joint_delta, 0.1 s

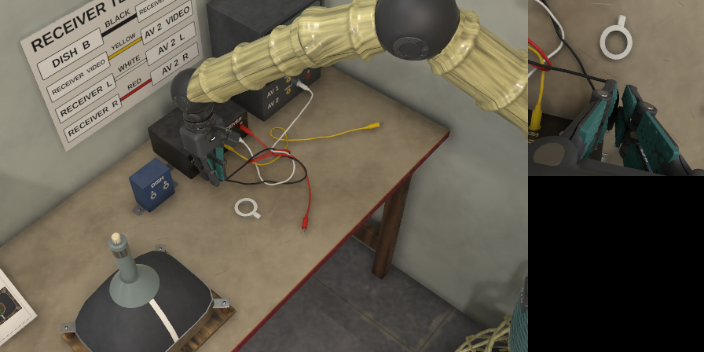R joints 133 -10 -9 83 20 -57 16, 842 -183 87, -9 5 -99, 46 89 0, 10. Torso joints 440. Base. Camera 465 620 1119, 20 -61 -77, -96 -27 -3

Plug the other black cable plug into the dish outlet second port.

R479491504468503490516490 B500500500
